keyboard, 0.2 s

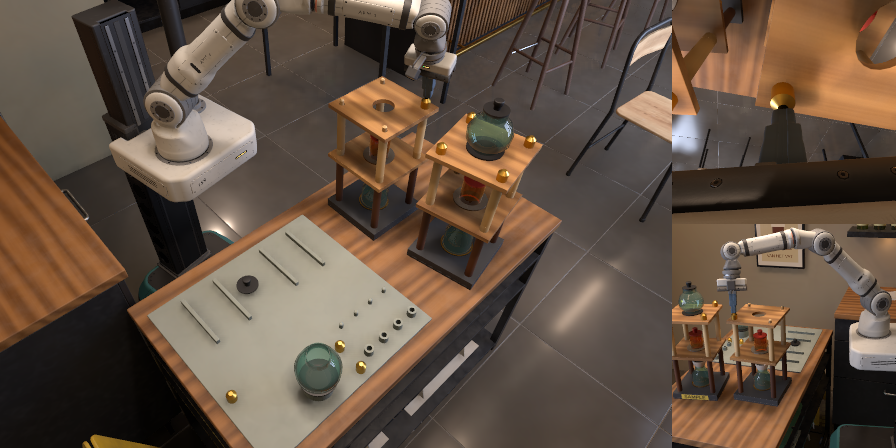R 240 674 1075, 14 96 25, -88 0 47, 0. Camera 1082, 1 73 68, 100 -2 0

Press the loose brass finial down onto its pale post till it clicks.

> r2
